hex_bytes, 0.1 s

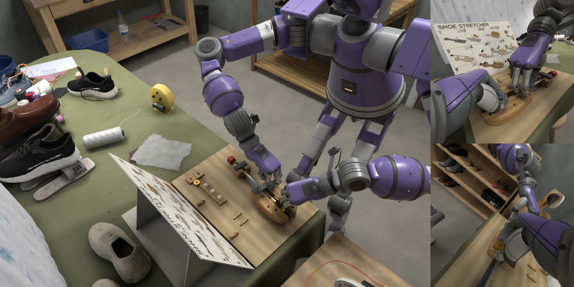R 110 792 669, 2 100 -2, 72 -3 -69, 23, tips 15 28 124, 24 66 125, 6 66 125, -10 41 64. L 157 793 602, -28 87 40, 93 14 34, 0, tips 15 -42 124, 22 -51 126, 4 -49 125, -11 -47 119. Base. Camera 1595, -5 68 73, 100 8 0

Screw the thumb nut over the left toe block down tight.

7FE800805802811595BF1800800800800800800800800800800800800800800800800800800FFF800800800800800800800800800800800800800800800
